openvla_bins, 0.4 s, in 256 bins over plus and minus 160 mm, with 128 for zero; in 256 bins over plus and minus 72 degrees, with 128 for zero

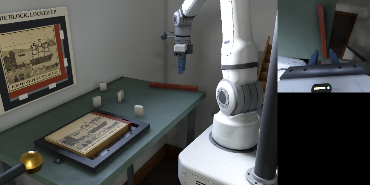R 196 -105 1232, 3 93 36, 36 -35 86, 36. Base. Camera 461, -4 -93 -37

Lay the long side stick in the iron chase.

129 148 136 128 129 128 84 128 128 128
